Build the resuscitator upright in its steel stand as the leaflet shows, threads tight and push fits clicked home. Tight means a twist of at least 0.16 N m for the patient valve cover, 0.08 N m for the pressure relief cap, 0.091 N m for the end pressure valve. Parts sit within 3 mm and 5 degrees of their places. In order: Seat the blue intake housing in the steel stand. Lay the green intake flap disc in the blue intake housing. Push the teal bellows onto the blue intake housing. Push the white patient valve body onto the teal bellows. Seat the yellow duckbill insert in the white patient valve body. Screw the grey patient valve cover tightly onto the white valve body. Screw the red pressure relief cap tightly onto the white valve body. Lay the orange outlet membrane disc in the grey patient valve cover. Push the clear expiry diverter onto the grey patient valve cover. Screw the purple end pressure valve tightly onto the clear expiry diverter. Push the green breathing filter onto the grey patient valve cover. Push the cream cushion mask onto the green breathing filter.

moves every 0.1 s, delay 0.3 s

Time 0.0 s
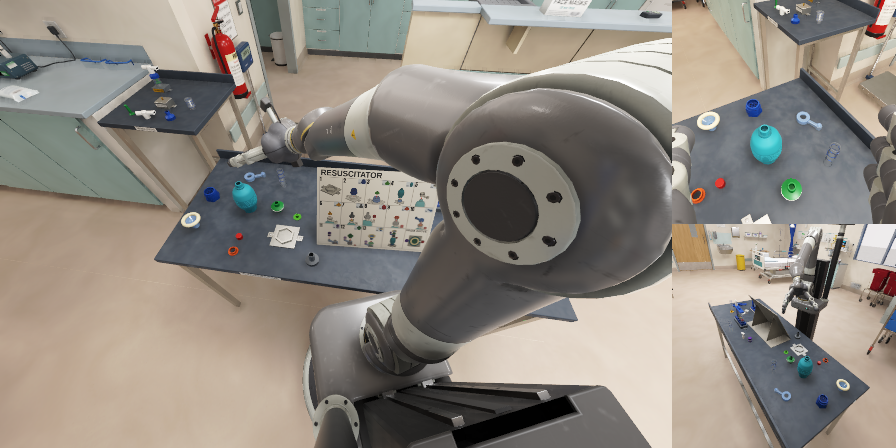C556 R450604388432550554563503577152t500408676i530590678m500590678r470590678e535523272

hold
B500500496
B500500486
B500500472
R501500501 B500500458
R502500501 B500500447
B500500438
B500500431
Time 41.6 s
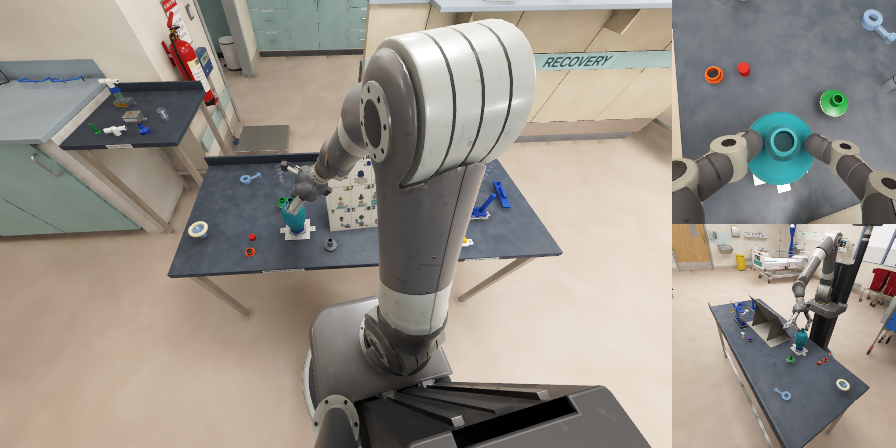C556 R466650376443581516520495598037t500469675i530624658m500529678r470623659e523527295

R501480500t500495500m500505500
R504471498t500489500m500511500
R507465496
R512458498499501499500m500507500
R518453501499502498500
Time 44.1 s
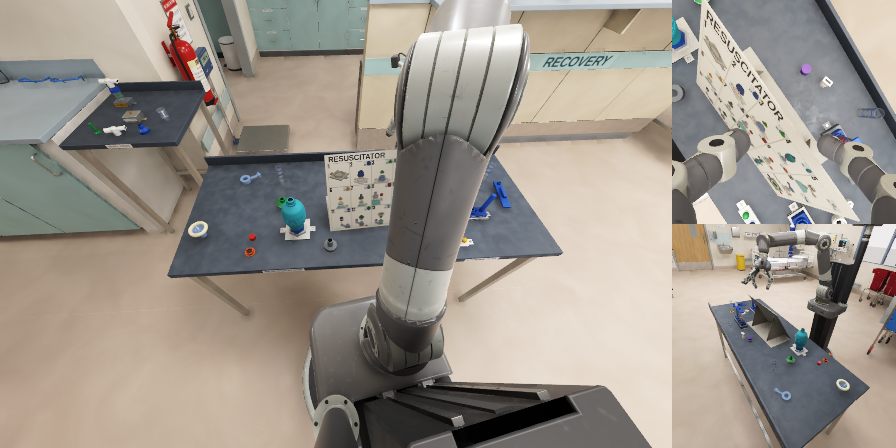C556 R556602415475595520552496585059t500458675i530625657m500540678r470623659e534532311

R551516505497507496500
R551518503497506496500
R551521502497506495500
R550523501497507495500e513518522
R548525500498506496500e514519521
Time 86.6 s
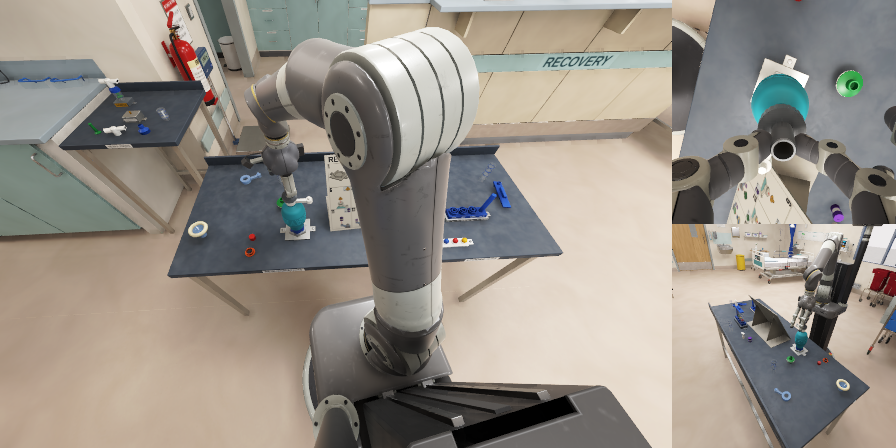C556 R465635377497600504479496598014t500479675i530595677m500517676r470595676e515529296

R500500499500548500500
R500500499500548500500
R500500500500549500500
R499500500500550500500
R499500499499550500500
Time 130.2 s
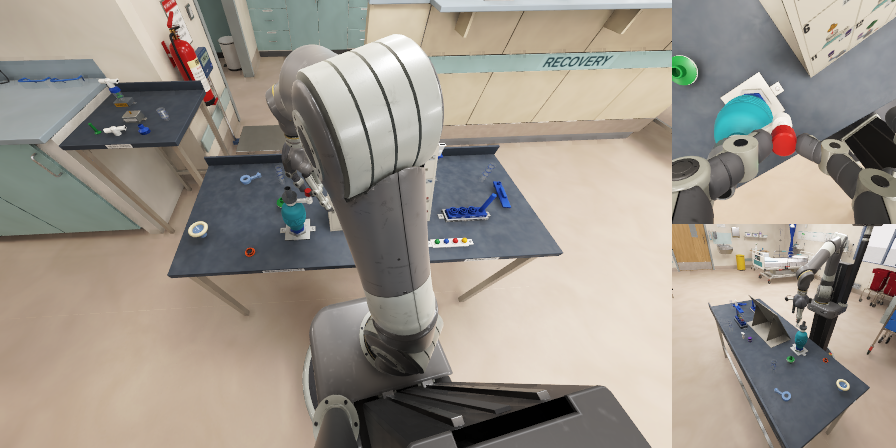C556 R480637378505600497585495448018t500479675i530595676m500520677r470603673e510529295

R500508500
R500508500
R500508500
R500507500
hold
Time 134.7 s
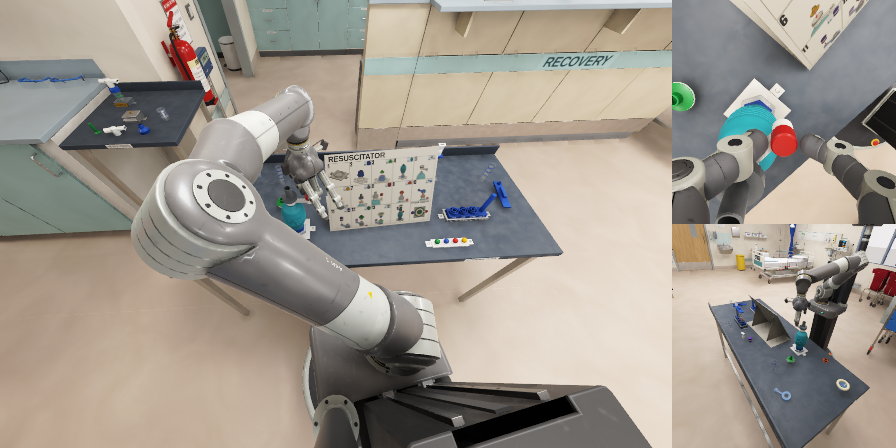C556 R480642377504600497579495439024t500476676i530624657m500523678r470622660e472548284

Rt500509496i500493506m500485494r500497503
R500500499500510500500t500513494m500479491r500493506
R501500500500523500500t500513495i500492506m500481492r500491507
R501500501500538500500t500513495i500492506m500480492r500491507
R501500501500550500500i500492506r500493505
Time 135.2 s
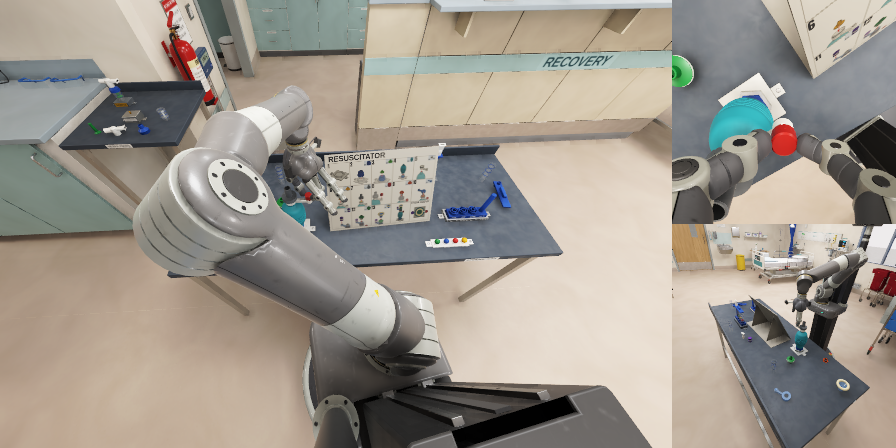C556 R480642377504600497584495446019t500478675i530621661m500520677r470621660e473547284

R501500500500556500500i500492505r500493505
R501499500500557500500i500492505
R501499500499557500500i500492505r500496502
R501500500499557500500i500492505r500499500
R502500500500551500500i500493504r500499500
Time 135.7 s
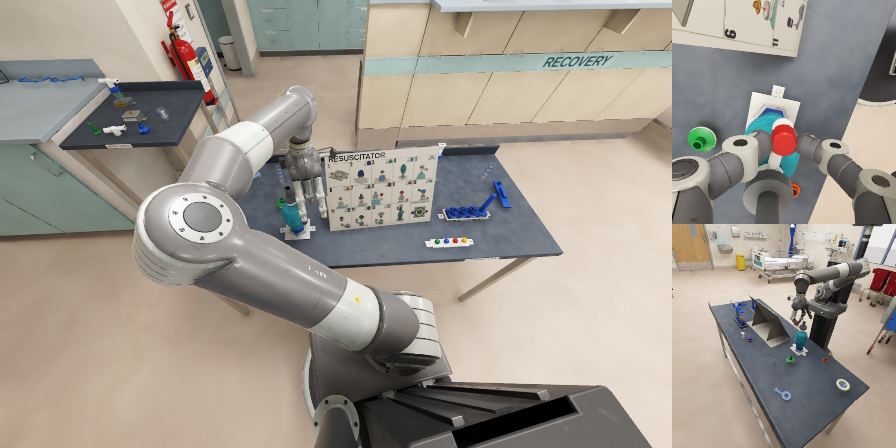C556 R480643377500600495503495400018t500479675i530607670m500520677r470608670e459563285

R501500499500541500500i500496502m500481493r500496502e480541507
R501500500499528501500t500506498i500501500m500491497r500498502e484538509
R501500501499514501500t500499500i500504498m500499500r500501500e491525508
R501500500500505500500t500498500i500503498m500501500
Rt500497500m500502500r500502498
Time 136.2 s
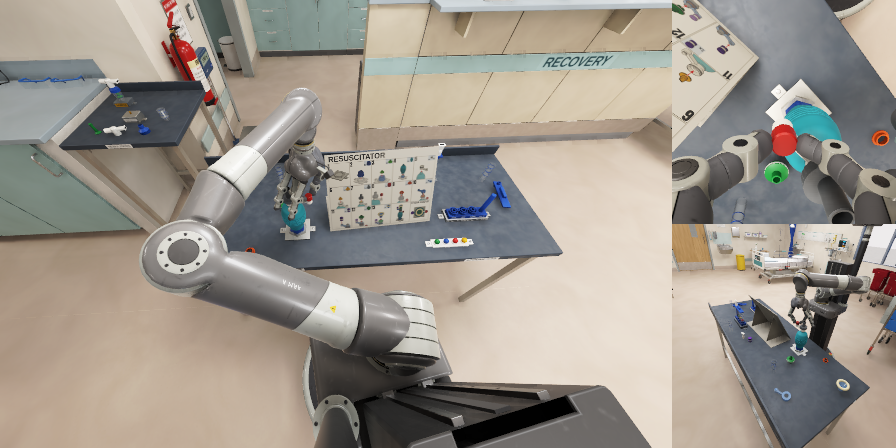C556 R480643377496600497426495432018t500478675i530600675m500520677r470604672e448584288

R500500499500490500500t500497500m500503500r500504497e501499501
R500500500500475500500r500504497
R500500500500461500500m500501500r500503498
R500499500500449500500t500499500i500509494m500501500r500507496
R500499500500444500500t500498500i500515490m500501500r500516489
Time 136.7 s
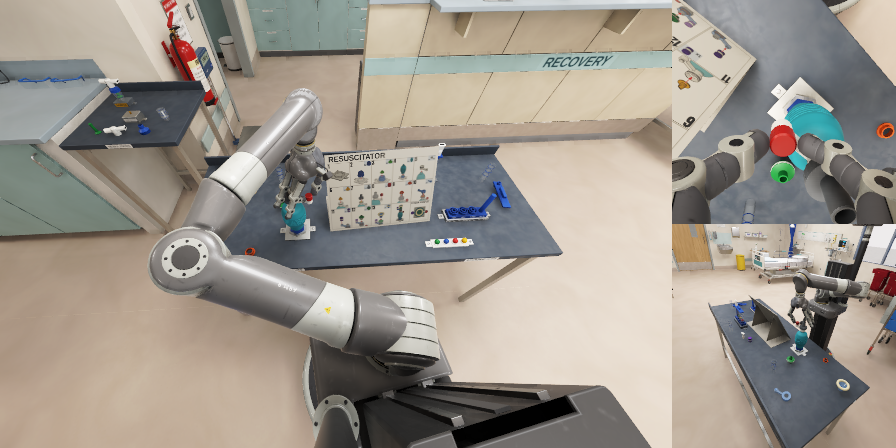C556 R480643377496600496436495424026t500474675i530603673m500524678r470603673e447586289

R499499500500443500500i500516489m500502500r500514490
R499500500501443500500i500512491r500515488
R500500500501443500500i500509493m500500501r500510491
R500499500501448500500t500504500m500496500r500508493
R500499500501457500500
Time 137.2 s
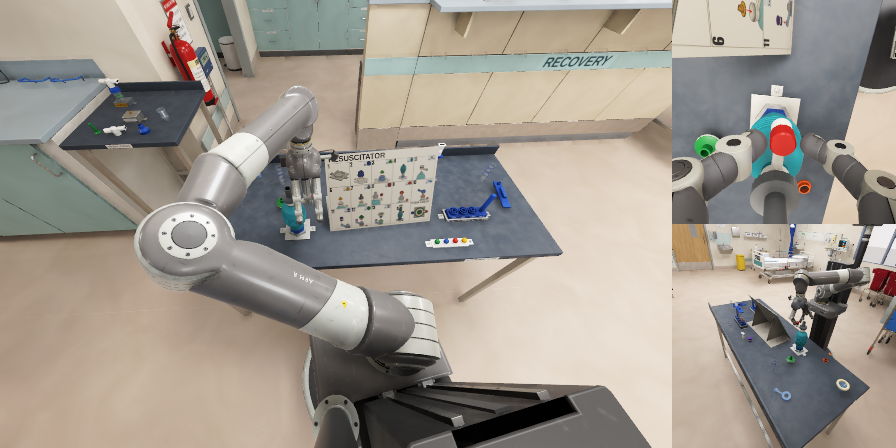C556 R480643377501600495534495406030t500472675i530619661m500525678r470617664e457565285

R499500499501473500500m500495500
R500500499500489500500t500504500m500496500
R500500500t500501500m500498499r500499501
Rt500505498i500497502m500490496r500495504
R500500500500510500500t500510496i500493506m500483493r500493506
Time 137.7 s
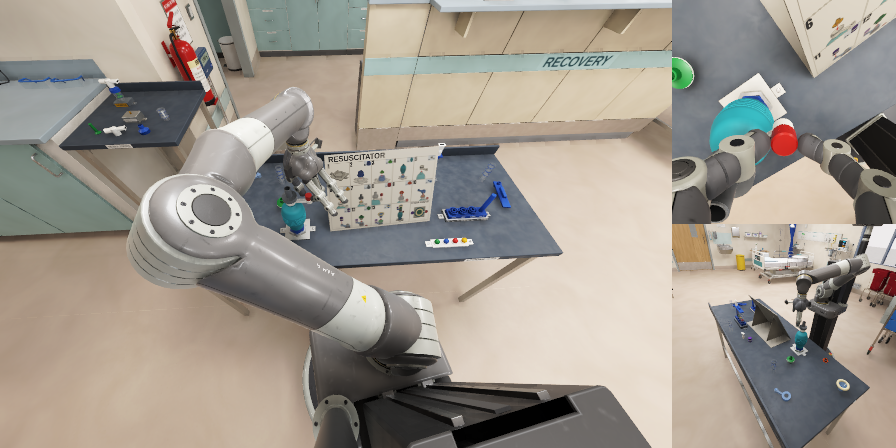C556 R480643377504600497585495447022t500476675i530625657m500522678r470625657e465554283

R500500500500524500500t500511496i500493506m500482493r500492506
R501500501500538499500t500511496i500492506r500492506
R501500501500550500500t500512496i500492506m500482493r500492506
R501500500500556500500t500513495i500492506m500481492r500492505
R501499500499557500500i500492505r500492505
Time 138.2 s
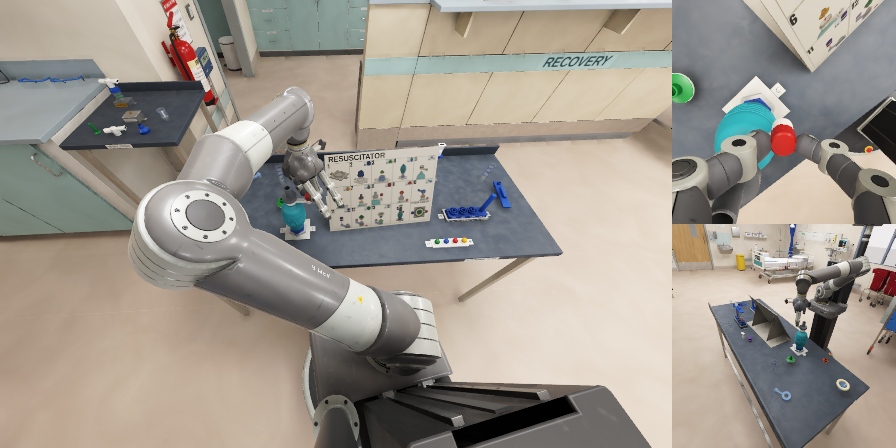C556 R480643377503600496563495422018t500477675i530617663m500519677r470616664e461560284

R501499500499557500500i500492505r500492505
R501500500500557500500i500492505r500492505
R502500500500551500500i500492504r500492505
R501499500499541501500r500492504
R501499500499526501500
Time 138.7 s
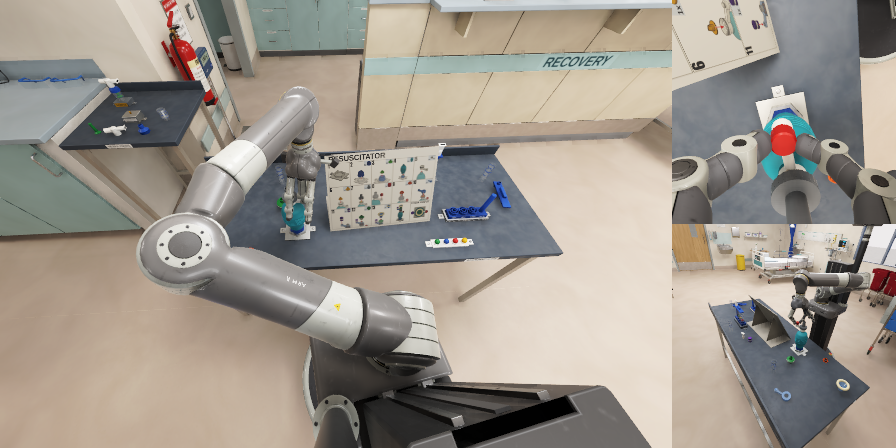C556 R480643377498600496460495408018t500478675i530605672m500519677r470604672e449580287

R501500499500510500500i500495502r500496502
R501499499500502500500
hold
hold
R500499500
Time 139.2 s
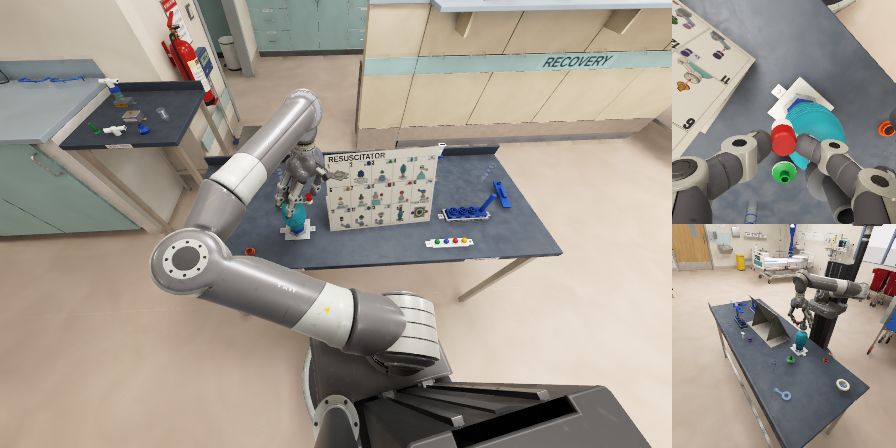C556 R480643377496600497426495433018t500478675i530596676m500519677r470596676e446589289

hold
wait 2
R500499500500502500500t500509497m500486495e499505502
R500499500500504500500t500503499m500496499e498509503
R501499500500503500500t500499500m500501500e498507502
R501499500500499500500t500498500m500502500
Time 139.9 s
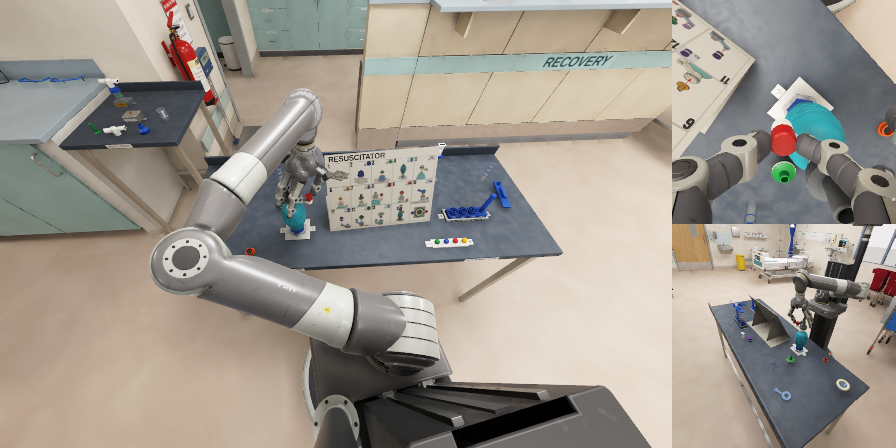C556 R480643377496600496425494434018t500478675i530595676m500519677r470595676e446589290

R500499500500485500500t500497500m500502500
R500500500500469500500
R500500500500455500500t500498500
R499499500500447500500i500504498m500502500r500504498
R499499500501443500500t500499500i500515492m500502500r500516491
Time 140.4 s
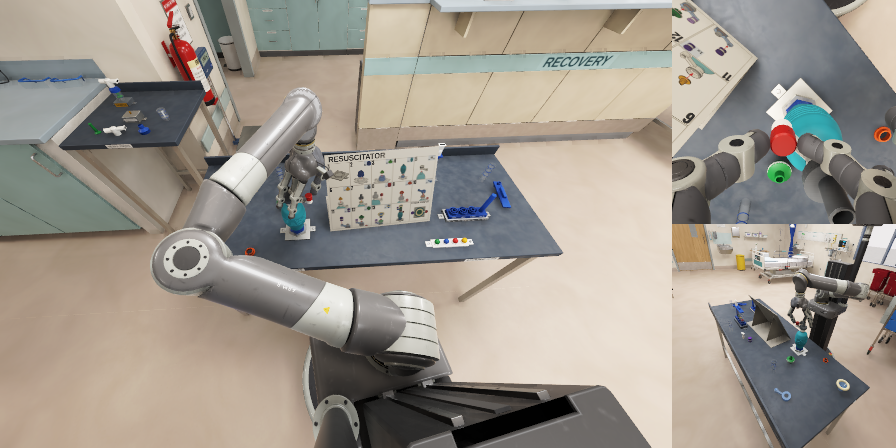C556 R480643377497600496441494419024t500475675i530595676m500522678r470595676e447586289

R500500500501442500500t500498500i500520489m500503500r500520488
R500500499501443500500i500519488r500519487
R499499499501445500500t500503500i500517487m500496500r500516488
R499499499500452500500i500511491
R500499500500463499500r500506495
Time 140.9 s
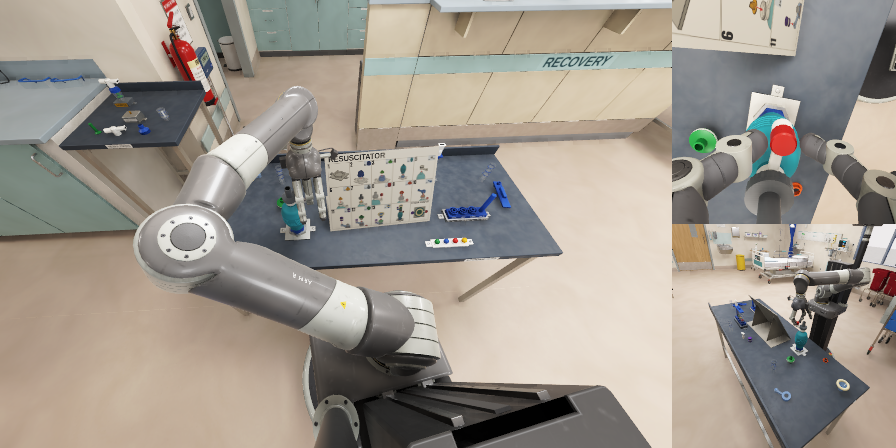C556 R480643377502600495543495410029t500473675i530614666m500525678r470614665e457566285

R500500501501479500500t500503501m500496500
Rt500503501
R500500500500500500500t500501500m500496499
R500500500500503499500t500506497i500495504m500488495r500495505
R500500500500515500500t500511495i500493506m500480492r500493506
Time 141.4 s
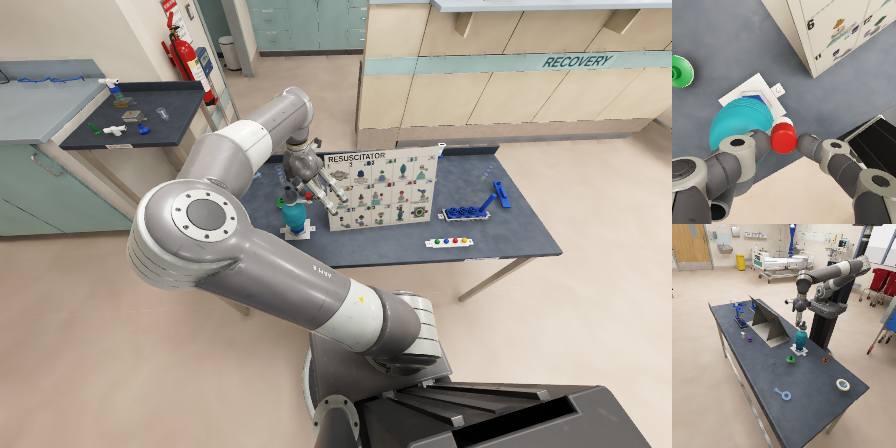C556 R480643377504600498585496448021t500476676i530624657m500521678r470625657e464556283

R500500500500529500500t500513495i500493506m500480492r500493506
R501500500500543500500t500513495i500492506m500480492r500492506
R501500500500553500500i500492506r500492506
R502500500499557500500i500492506r500492506
R502500501499558500500i500492505r500492505
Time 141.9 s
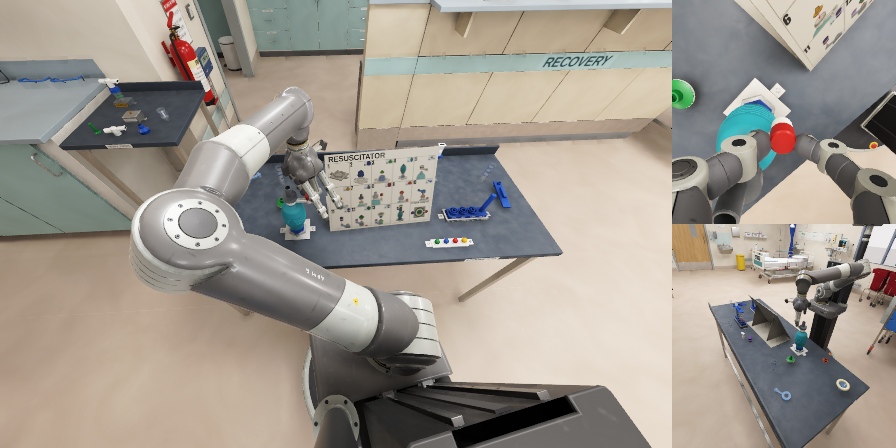C556 R480643377503600496557495418018t500477675i530617664m500518677r470617664e458563283

R501499501500557500500i500492505r500492505
R501499500500556501500t500513495i500493504r500494504
R501500499499547501500i500493504r500493504
R501500500499536500500t500510497i500496502m500485495r500496502
R501499500500522500500t500503499i500501499m500495498r500501499
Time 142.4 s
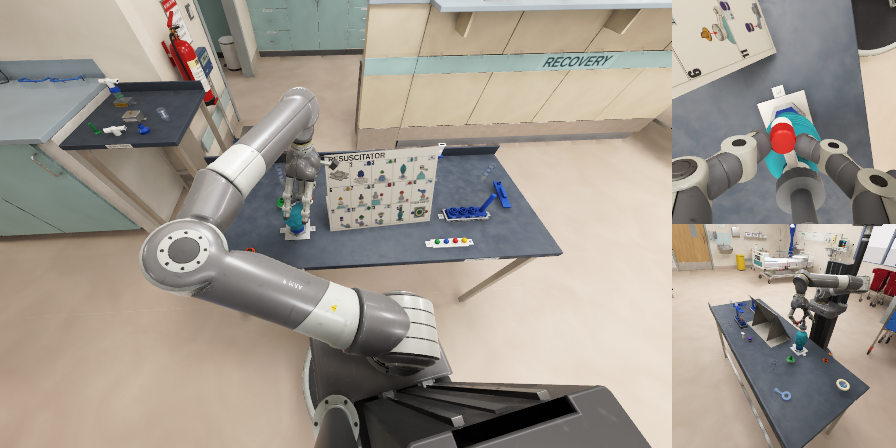C556 R480643377497600496453495412018t500477675i530605672m500518677r470605672e448584288

R501499500500510500500t500499500i500504498m500501500r500505497
Rt500498500i500504498m500502500
R501500500500498500500t500497500m500502500r500502499
R500500500500484500500t500497500m500502500
R500500500500469500500
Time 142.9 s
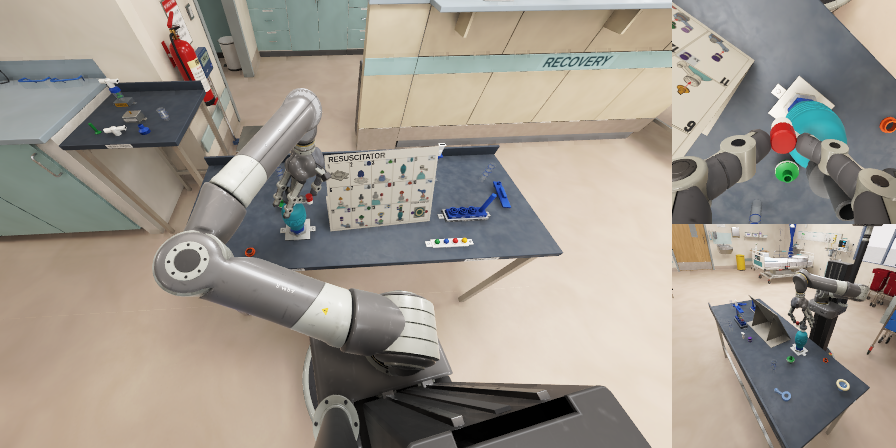C556 R480643377496600497423495436022t500476675i530605672m500521678r470605672e445591290

R500500500500455500500i500508494m500503500r500508495
R499500500500446500500t500499500i500514490m500503500r500513491
R499499500500443500500t500499500i500515489r500512491
R500499500501443500500i500511492r500510492
R500499500501443500500i500507495m500501500r500508494
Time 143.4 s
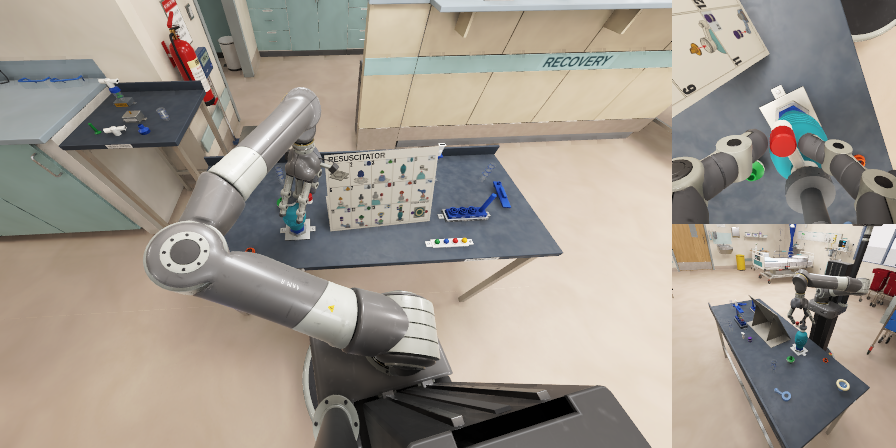C556 R480643377498600495478494403028t500473675i530611667m500524678r470612667e450578288

R499499499501444500500t500503500i500504496m500496500r500506495
R499500499501452500500t500504500i500502498m500495500
R500500499500463499500m500495500
R500499500500480499500t500504500m500496500
R500499500500494500500t500499500m500499499
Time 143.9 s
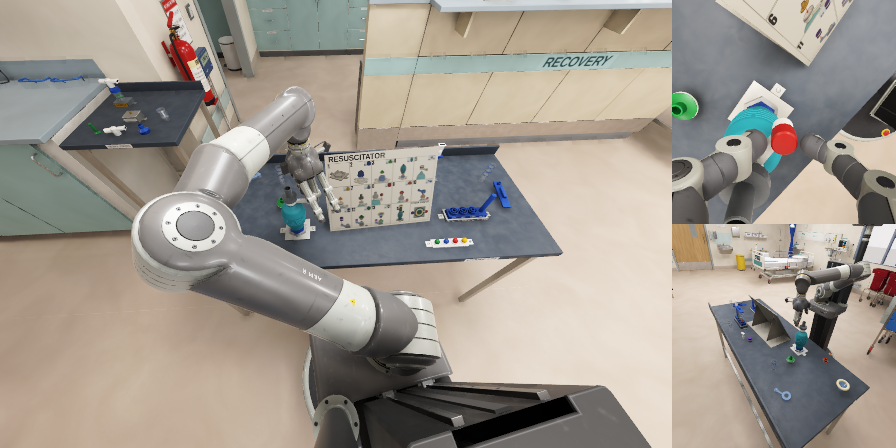C556 R480643377503600497574495433025t500474675i530621660m500523678r470624657e461559283

R500500500t500504499i500502498m500491497r500498501
R500500500500503500500t500510496i500498502m500483493r500495505
R500500500500515500500t500509497i500493505m500486495r500491507
R500500500500529500500t500510497i500492506m500486495r500491507
R501500501500543500500t500511497i500492506m500485495r500492506
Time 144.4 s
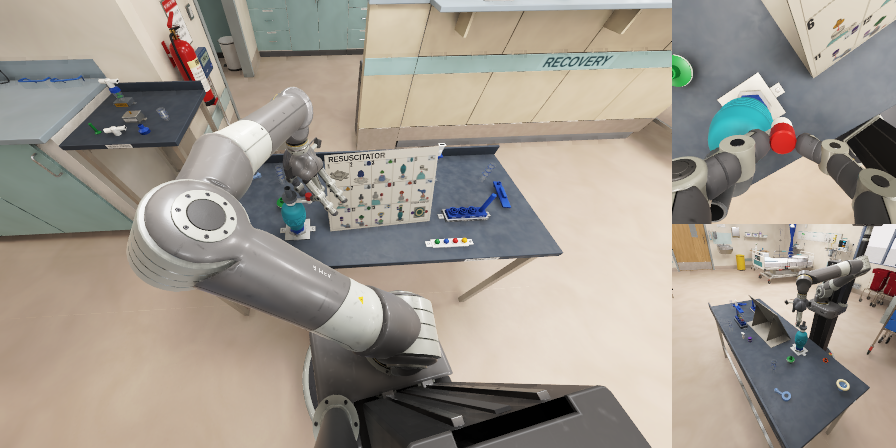C556 R480643377504600497584495446019t500476675i530620661m500519677r470621661e463557283

R501500501500553500500t500512496i500492505m500483494r500492505
R501500500500557500500t500513495i500492505m500481492r500493505
R501500500500558500500i500494504m500480492r500493504
R502500500499558500500t500514495i500493504r500494503
R502499500499555501500i500495503r500497501
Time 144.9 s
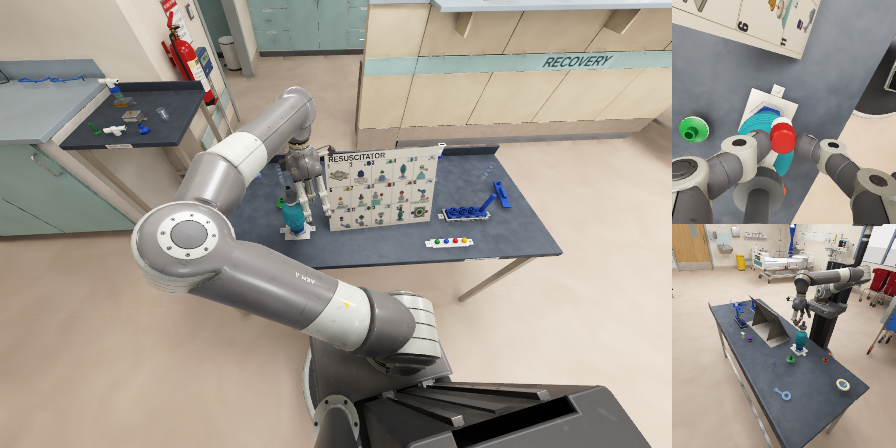C556 R480643377501600495517495402018t500477675i530607670m500519677r470608670e453571285

R501499500500547501500i500497501r500496502
R501500500500536500500i500498501m500479492r500494503
R501500500499520500500
Ri500497501r500496502
Rr500497501
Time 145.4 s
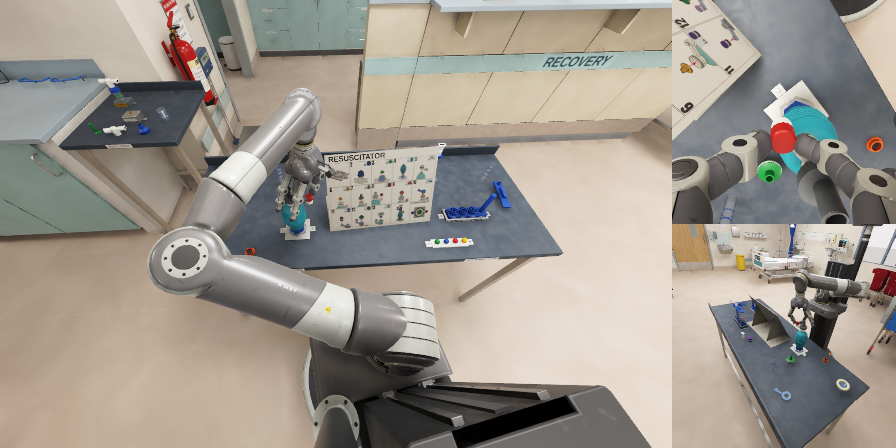C556 R480643377496600497430495429018t500478675i530601674m500519678r470600674e446590290

hold
R500499500500500500500t500510497i500498501m500484494
R500499500500502500500t500503499i500500501m500494498r500501500
R501500500500504500500t500499500i500501500m500501500r500502499
R501500500t500498500m500502500
R500500500500499500500t500497500m500503500r500501500
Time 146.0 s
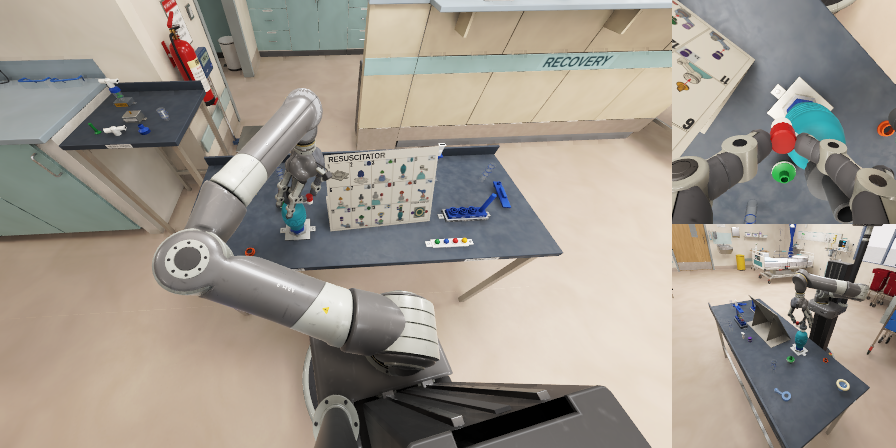C556 R480643377495600496426494433018t500478675i530597675m500519678r470595676e446591290

R500500500500485500500t500496500m500503500
R500500500500469500500m500503500
R500499500500455500500i500506496m500503500r500506497
R500499500501446500500i500515491r500515491
R499499500501443500500i500516490m500502500r500520487
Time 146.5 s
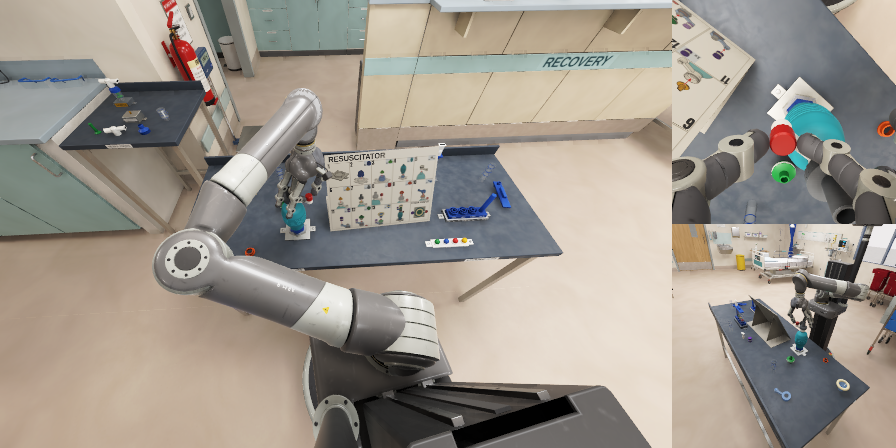C556 R480643377496600496435494424026t500474676i530598675m500523678r470598676e447586290

R499500499501443500500i500516489r500518487
R499500500501443500500i500512490r500512490
R500499500501444500500t500504500i500510492m500495500r500508493
R500499499501452499500r500505496
R500500499500463499500t500504500m500495500
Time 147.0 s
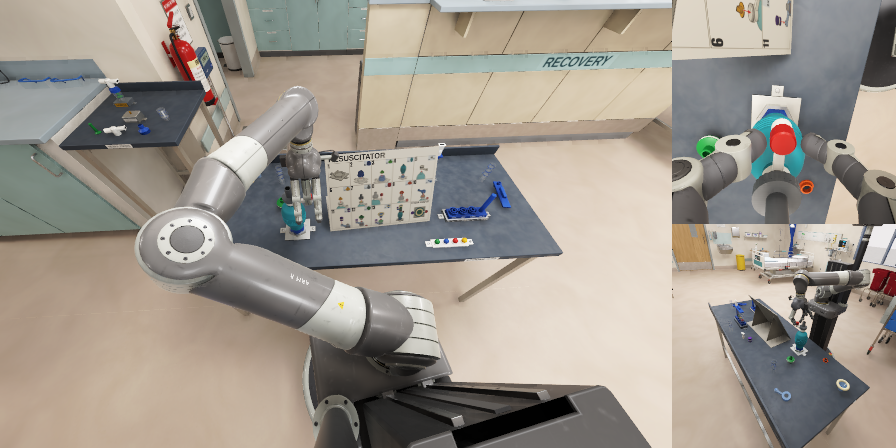C556 R480643377501600495522495403030t500472676i530615665m500526678r470616664e454570286

R499500500500479500500t500504500m500496500
Rt500502499i500499501m500495498r500499501
Rt500507497i500496503m500487495r500495505
R500500500500503500500t500511496i500492507m500481492r500493506
R501500500500515500500i500493506r500493506
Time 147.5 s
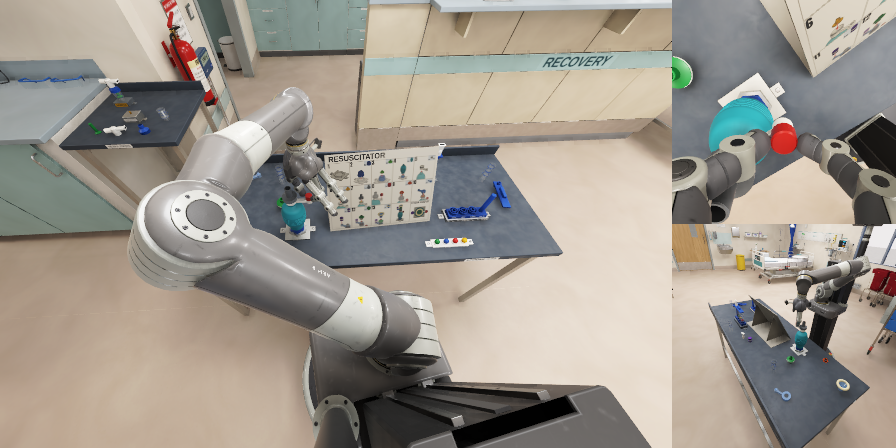C556 R480643377504600497585495448022t500476676i530625657m500521678r470625657e464556283

R501499500500529500500t500512496i500492506m500482493r500492506
R501499500500543500500t500513496i500492506m500481493r500492506
R501500500500554500500t500513495i500492506m500480492r500492506
R501500500499558500500i500492505r500492505
R501499501499558500500t500513495i500494504r500493505
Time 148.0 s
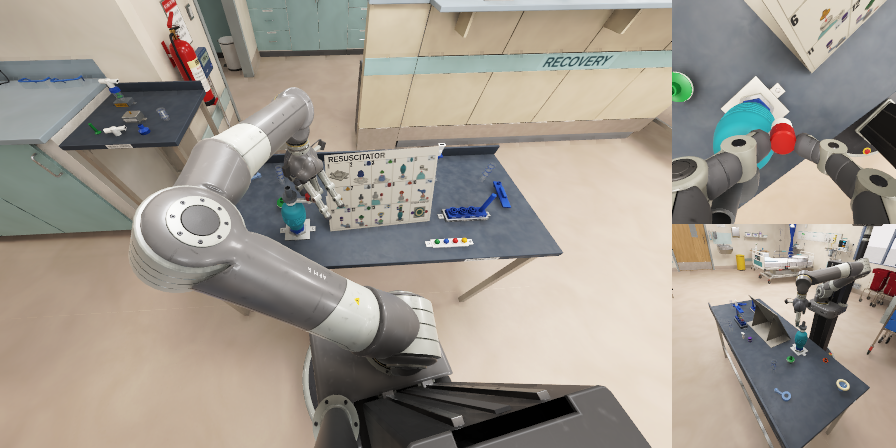C556 R480643377503600496565495424018t500477675i530615665m500518677r470615665e458563284

R502499501500557500500
R502500500500555500500i500496502r500496502
R501500499499547500500i500497501r500501499
R501499500499536501500t500510496i500499500m500485494
R501499500500522501500t500503499i500502499m500495498r500502499
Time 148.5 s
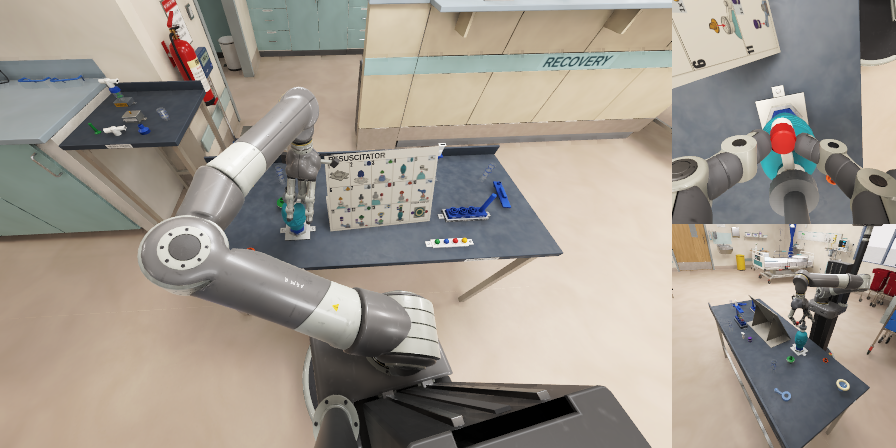C556 R480643377498600496462495407018t500478675i530606671m500519678r470606672e448584288

R501499500500511500500t500499500i500503499m500501500r500499501
Rt500498500m500502500r500499501
R500500500500498500500t500497500m500502500
R500500500500484500500t500496500m500502500
R500500500500468500500m500502500
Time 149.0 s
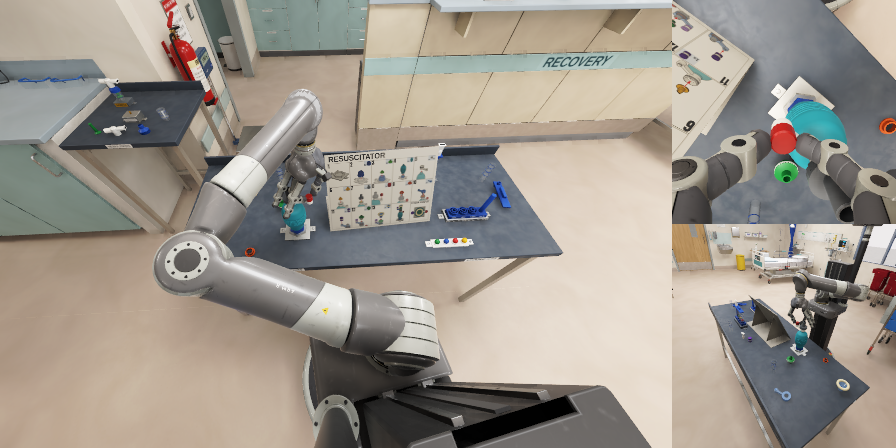C556 R480643377496600497423495436021t500476675i530606671m500521678r470606671e445592290

R500500500500455500500i500503498m500503500r500503498
R500499500500447500500i500509494m500503500r500511492
R499499500500443500500i500513490r500510493
R499499500501442500500i500512490r500507495
R499500500501443500500i500509493r500510492
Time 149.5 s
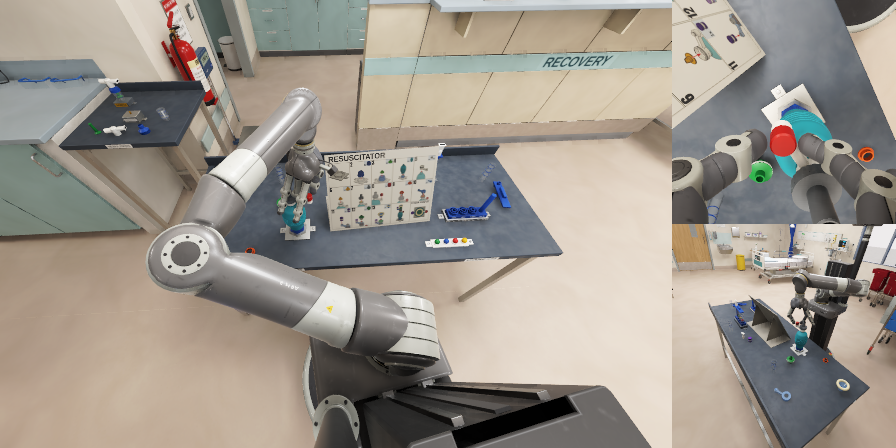C556 R480643377498600495467494406028t500472675i530608670m500524678r470607671e450579288

R500500499501445500500t500503500i500507494m500496500r500510491
R500499499501452500500t500504501m500495500
R500499499501462500500m500495500
R500500500500479500500t500504500m500496500
Rt500502499m500497499
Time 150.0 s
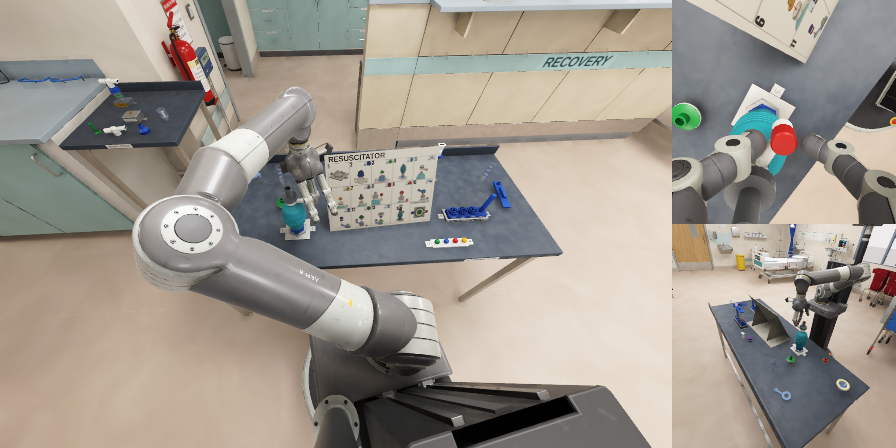C556 R480643377503600496568495427027t500473675i530623658m500524678r470620661e461559283

Rt500506498i500497503m500490497r500503498
R500500500501503500500t500511496i500493506m500482493r500499501
R500500500500513500500t500513495i500493506m500479491r500494504
R500500500500526500500t500513495i500492506r500491507
R501500501500539500500t500514495i500492506m500480492r500492506
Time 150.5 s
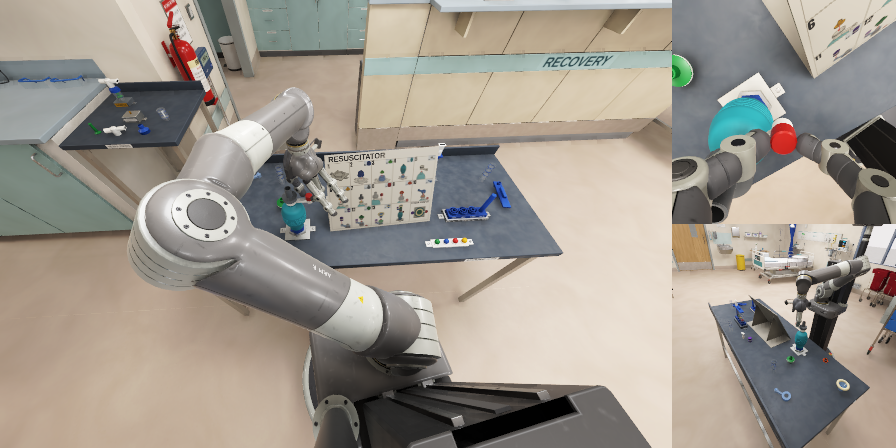C556 R480643377504600497585495447019t500477676i530623658m500519678r470621661e463557283

R501499500499549500500i500492506r500492505
R501500500499553500500i500492505r500492505
R501500501500554500500i500492505r500493504
R501499500500554500500i500493504r500493504
R501499500499552500500i500493504r500494503
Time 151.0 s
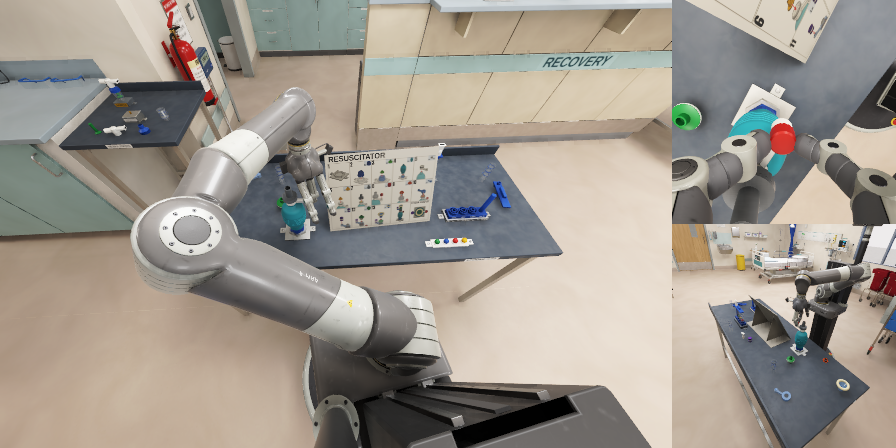C556 R480643377501600495533495406018t500477675i530611668m500519677r470609669e454570285

R502499500499543500500i500494503r500495503
R502499500500532500500i500495502r500495502
R501499500500518500500
Ri500496502m500479491
Rr500498501
